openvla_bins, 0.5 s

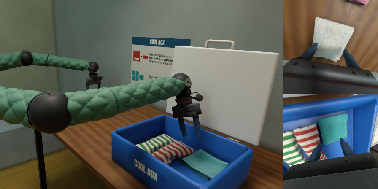R 203 159 868, 22 98 1, 65 -14 -74, 58. L -392 -17 1737, -3 96 27, -77 15 -62, 84. Camera 525, 3 -96 -27

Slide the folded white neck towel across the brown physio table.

114 92 115 143 118 141 135 128 128 128 128 128 128 195
